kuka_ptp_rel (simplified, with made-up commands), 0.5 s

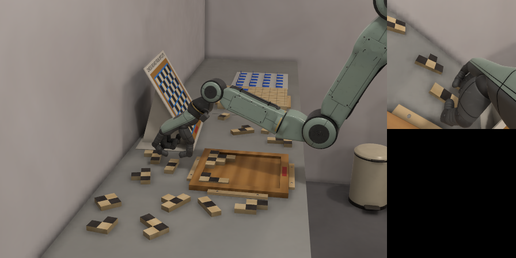R joints -19 17 93 6 -73 -10, 646 240 40, 2 1 -100, 87 49 2, 20, tips 22 29 128, 23 83 130, 8 52 89, -14 48 80. Torso joints 716. Base. Camera -337 1293 660, 61 -72 -34, -76 -65 0

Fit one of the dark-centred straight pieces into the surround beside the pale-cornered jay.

PTP_REL {A1 -0.33, A2 0.85, A3 -2.22, A4 -0.17, A5 1.35, A6 0.16}
GRIP(19.8)
